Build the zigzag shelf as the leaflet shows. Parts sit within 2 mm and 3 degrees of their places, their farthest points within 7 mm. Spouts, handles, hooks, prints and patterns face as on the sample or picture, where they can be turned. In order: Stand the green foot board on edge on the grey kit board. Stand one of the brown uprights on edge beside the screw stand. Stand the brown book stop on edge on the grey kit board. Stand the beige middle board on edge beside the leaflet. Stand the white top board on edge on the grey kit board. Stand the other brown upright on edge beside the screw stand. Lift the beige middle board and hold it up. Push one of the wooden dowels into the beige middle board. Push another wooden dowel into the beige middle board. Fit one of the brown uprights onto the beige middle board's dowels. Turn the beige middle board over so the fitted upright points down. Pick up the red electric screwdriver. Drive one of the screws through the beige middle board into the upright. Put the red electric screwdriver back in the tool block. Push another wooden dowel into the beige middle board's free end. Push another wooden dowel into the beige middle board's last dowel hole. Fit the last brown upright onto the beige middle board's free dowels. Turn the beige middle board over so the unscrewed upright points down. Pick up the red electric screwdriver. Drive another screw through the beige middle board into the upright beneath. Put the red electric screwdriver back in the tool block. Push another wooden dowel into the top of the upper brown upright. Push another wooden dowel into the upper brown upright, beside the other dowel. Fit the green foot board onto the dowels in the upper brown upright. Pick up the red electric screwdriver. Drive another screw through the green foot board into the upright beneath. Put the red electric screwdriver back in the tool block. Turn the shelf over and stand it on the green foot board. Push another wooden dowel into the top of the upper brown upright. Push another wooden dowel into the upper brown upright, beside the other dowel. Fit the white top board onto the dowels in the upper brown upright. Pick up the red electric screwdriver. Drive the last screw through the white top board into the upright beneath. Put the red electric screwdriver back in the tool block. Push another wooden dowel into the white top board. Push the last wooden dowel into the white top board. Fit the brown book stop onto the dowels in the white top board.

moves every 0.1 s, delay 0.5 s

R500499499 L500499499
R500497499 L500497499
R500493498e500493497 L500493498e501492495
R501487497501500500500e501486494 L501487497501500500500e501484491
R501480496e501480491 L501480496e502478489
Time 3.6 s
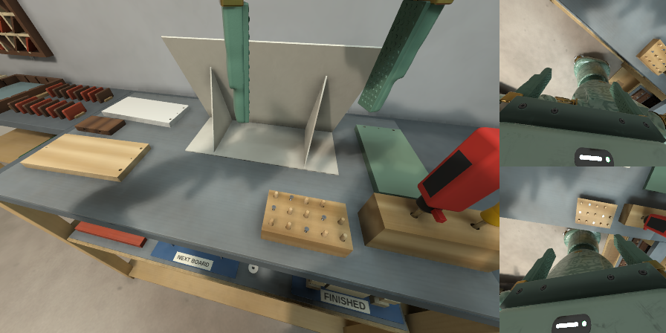C545 R514522289501600500598499517110e584488288 L447517267500600499599500517110e387495244 E491545

R501475497e500477489 L501476497e503475488
R500472499e499474487 L500472499e505472487
R500475500e499475488 L500474500e505473488
R500478499e500478490 L500478499e504476490
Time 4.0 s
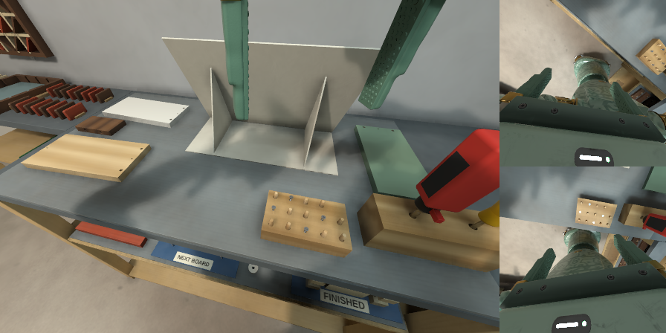C546 R514521290501600500598499517110e583488288 L446516268500600499599500517110e387494243 E491545

R500481500e500480492 L500481499e502479492
R500480500e500479492 L500480500e503478493
R500478500e500478491 L500479500e503477492
R500477499e500478491 L500478499e504476492
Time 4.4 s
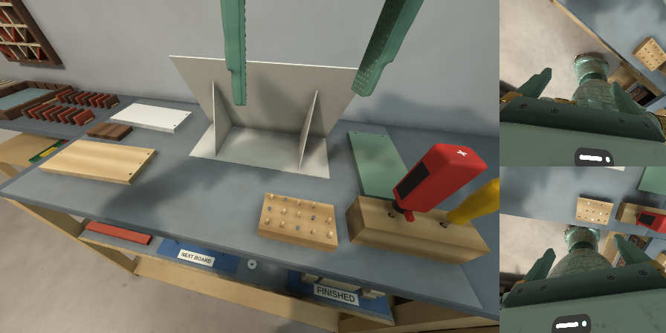C545 R513520294501600500598499517110e582487289 L446515273500600500599500517110e388492243 E491545

R500480499e500479492 L500479499e503478493
R500480500e500479492 L500480500e503478493
R500480500e500479492 L500480501e503477493
R500478500e499478492 L500478500e504476493
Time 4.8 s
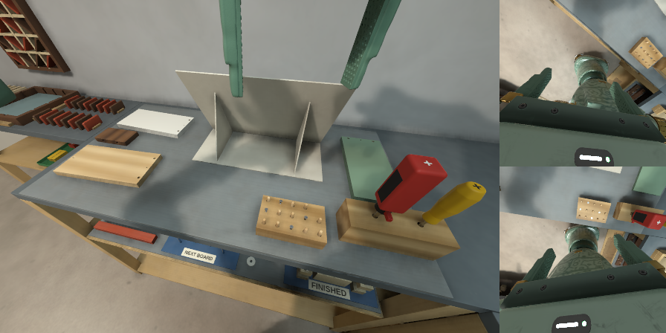C545 R512520299501600500598499517110e581487290 L445515278500600500599500517110e389492244 E491545

R500478500e499478492 L501478500e504477493
R500480500e499479493 L500480500e503478494
R500481501e500479493 L500480501e503478494
R500481501e499479494 L500481501e503478494
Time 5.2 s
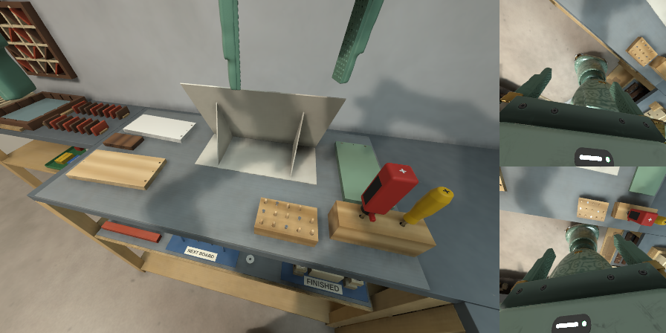C545 R512521304501600500598499517110e580487291 L444516283500600500598500517110e389491246 E491545

R500484501e500481496 L500485501e502480496
R500490501e500486498 L500490501500500500500e500485497
R500496501499500500500e500494499
Re500499499
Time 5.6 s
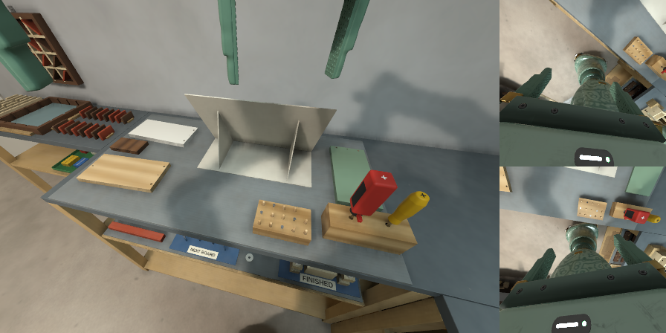C545 R511521309501600500598499518110e579487292 L443516287500600500599500517110e390491247 E491545

hold
L500498499500500500500
R500499498
hold
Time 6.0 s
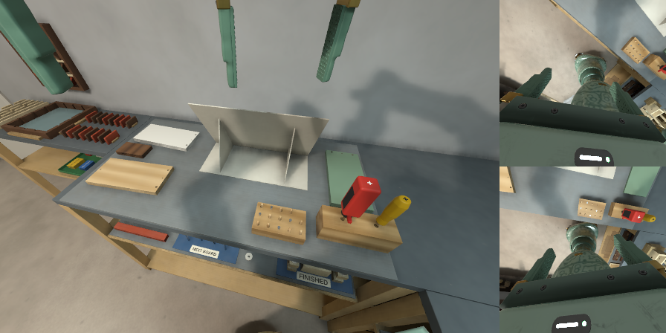C545 R510524312501600499598499518110e578488294 L443519291500600499599500517110e390492249 E491545

R499500500500500501500 L500499500
R498500500500501502500
R497500499500503502500
R495501499499504503500e501500500
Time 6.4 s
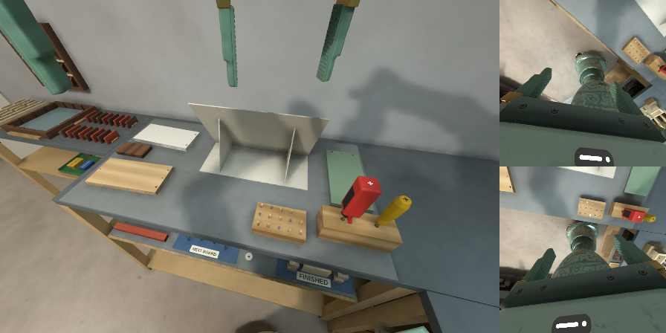C545 R510523312501600499598499517110e578487294 L443519291500600499599500517110e390491249 E491545

R492503499498505505500e502500500
R490504498497507507500e503502501
R487504498496509508500e503504503
R485503497495510509500e503504503
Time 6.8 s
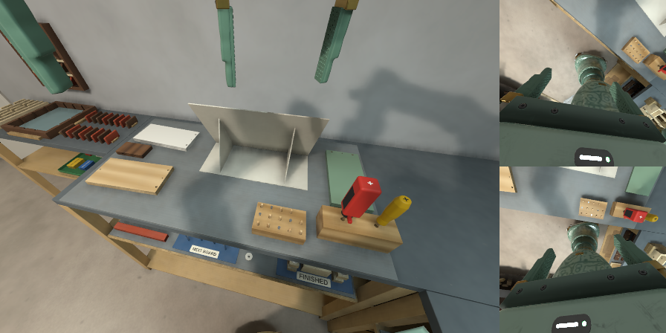C545 R509524312499600499599501516110e578488294 L443519291500600499599500517110e390491249 E491545

R482503496493512511500e504505503
R479502495491514512500e504506504
R477501495489516514500e504506504
R474498494487519515500e505507504
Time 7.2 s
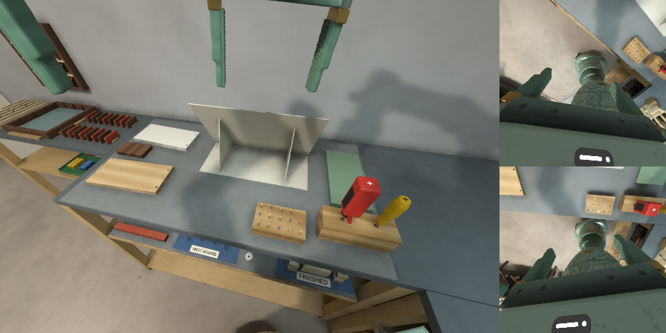C545 R504526312488599495599512504110e579489295 L443519291500600499599500517110e390492249 E491545

R472495494484521516500e506509505
R471491494481523516500e505508505
R470488494477525517500e505508505
R469484496473527517500e507510505
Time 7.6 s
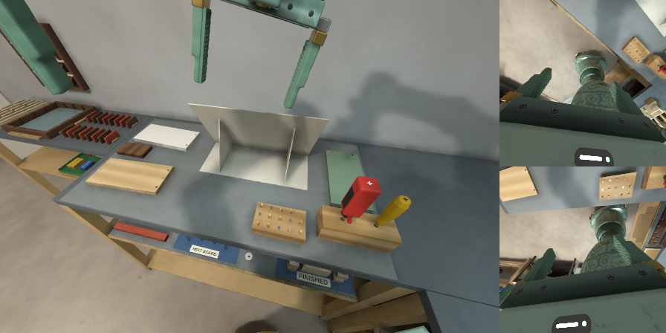C545 R496527310472595487595526483110e580491296 L443519291500600499599500517110e390492249 E491545

R470479500468528518500e507510505
R471475504464530518500e508511505
R474471510460531517500e508511505
R477469516456531517500e508512505
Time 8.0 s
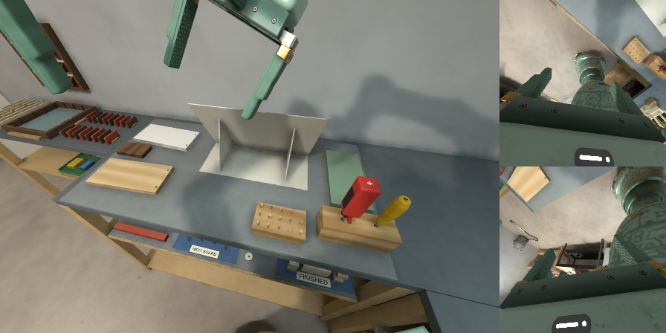C545 R482523307442578476572535440110e582494298 L443519291500600499599500517110e390491249 E491545

R482468525452531517500e507512505
R487469532449530518500e508512504
R493471538446530518500e508512504
R498473541445529519500e507510503
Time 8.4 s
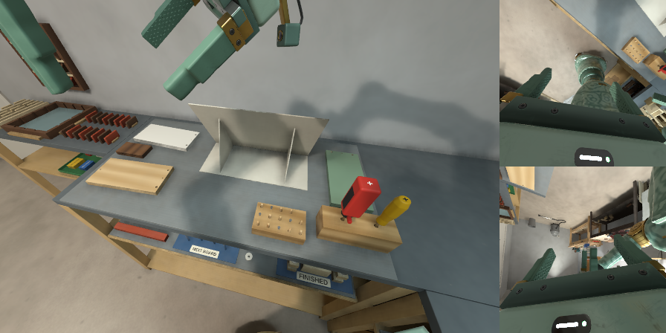C545 R472515309419551473537510407110e585498300 L443519291500600499599500517110e390492249 E491545

R501474539447527520500e505504500
R503476534450525520500
R506480527454524520500
R510486524458523519500
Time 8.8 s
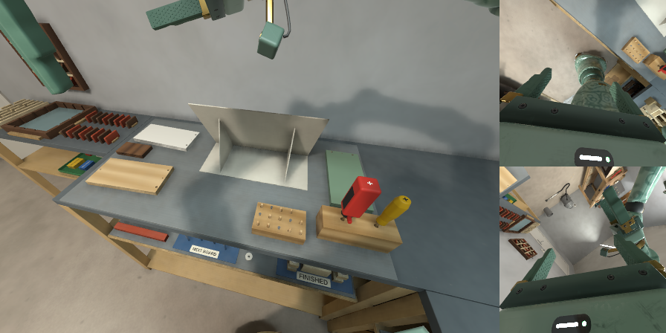C545 R465502322402515490500444417110e588503302 L443519291500600499599500517110e390491249 E491545

R518493526460524518500
R529500534463527517500
R543508543466530514500e507497495
R555516548468532511500e511503497
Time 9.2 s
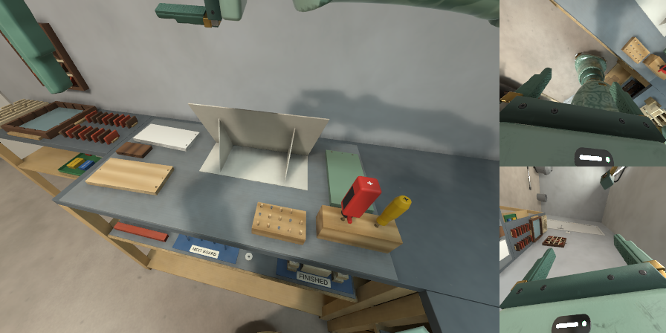C545 R466491337405492530504401486110e589502301 L443519291500600499599500517110e390491249 E491545

R563525546469531507500e513507498
R566533540470529503500e514509498
R565537529471527501500e513508497
R561540517472524499500e513508497
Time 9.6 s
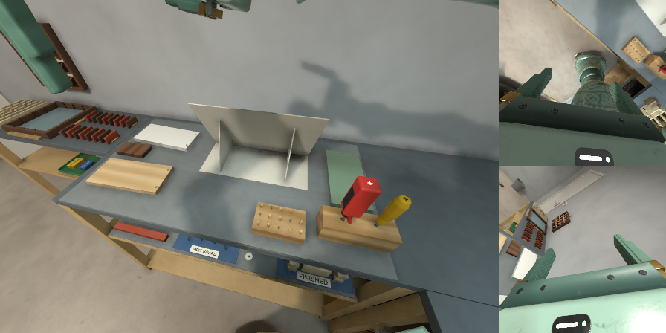C545 R477492351423497563526408527110e591501300 L443519291500600499599500517110e390491249 E491545

R557540506472520497500e512507497
R552538497473517496500e511507497
R546535490474513495500e510507497
R541532486476510495500e509508498
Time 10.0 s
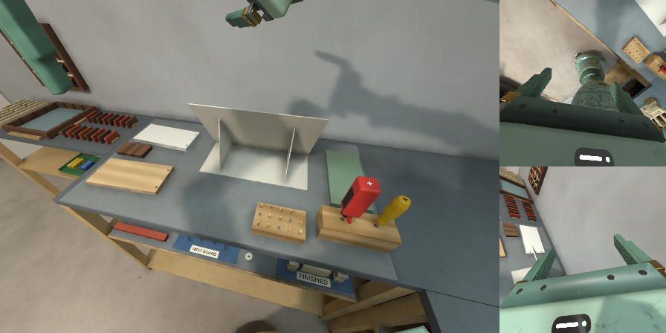C545 R504505368455526585549427548110e597505299 L443519291500600499599500517110e390491249 E491545

R537527483478508495500e509506497
R532523481479506495500e507504497
R528519481481504495500e507505497
R524516481483502496500e507505497
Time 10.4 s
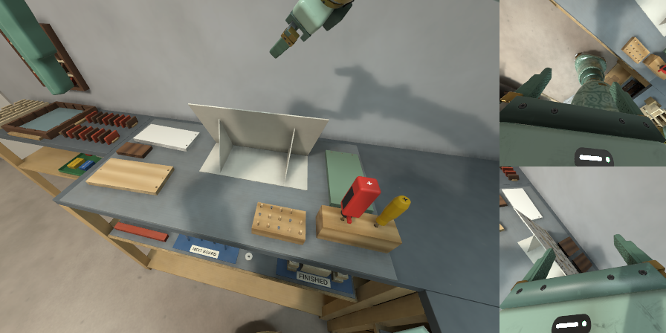C545 R526521369478560577559446560110e602508298 L443519291500600499599500517110e390492249 E491545

R521512482485501497500e506504497
R517509484488500497500e505504498
R514507486490499497500e504503498
R511505489491499498500e503501498
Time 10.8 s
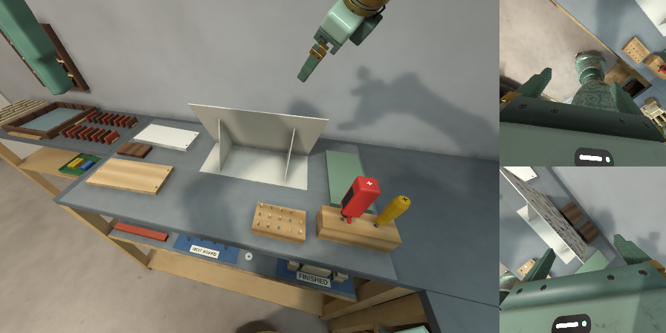C545 R540532361489582557562461568110e606511296 L443519291500600499599500517110e390492249 E491545

R509504491493499499500e502501499
R506502494496499499500e502501499
R504501496498500499500e501502500
hold
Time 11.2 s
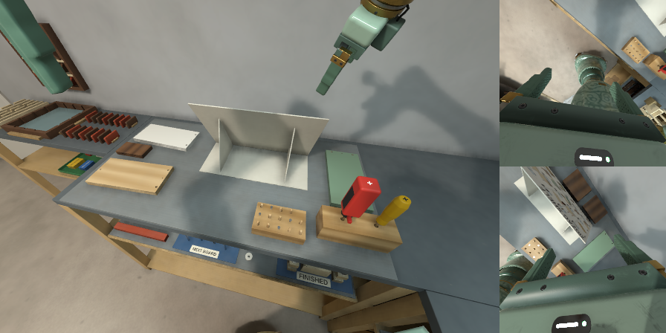C545 R548537354494592539560472575110e608513295 L443519291500600499599500517110e390491249 E491545

R500500499499500500500
hold
hold
hold
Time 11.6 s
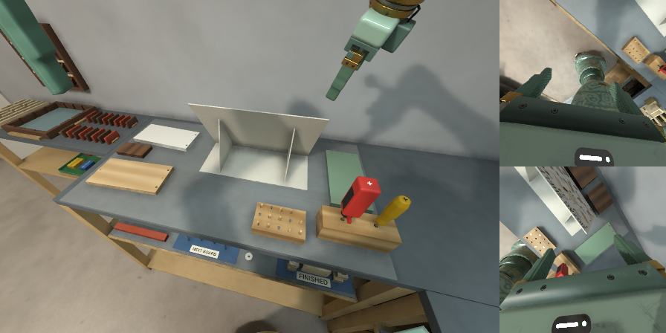C545 R551538352495594534559475577110e609514295 L443519291500600499599500517110e390492249 E491545

hold
L501500500
L502500501500500499500
L503501503
L505502505501500498500e501500501
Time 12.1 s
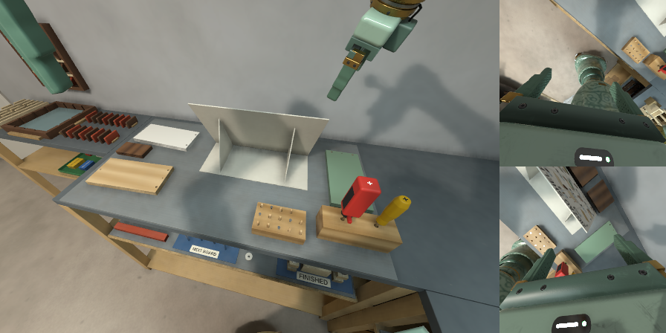C545 R551538352495594533559476577110e609514295 L443519291500600499599500517110e390491249 E491545

L507503507502500496500e501500501
L509503509502500495500e500501503
L512504511502499494500e501502505
L516505513502499492500e502502506
L519505515502498490500e501503506
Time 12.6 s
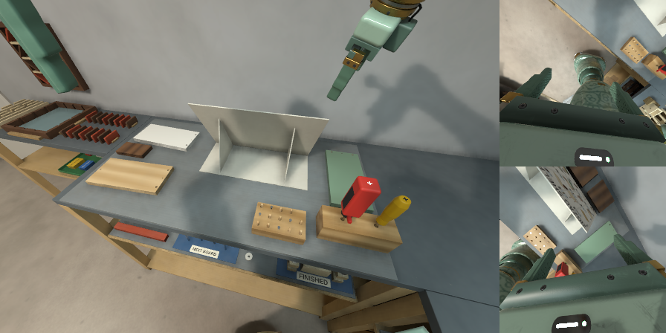C545 R551538352495594533559476577110e609514295 L444519292501600500599499517110e390492250 E491545

L522504516502497488500e501504507
L525504517502496486500e502504508
L528503519502495485500e502505508
L532501520501494482500e502505509
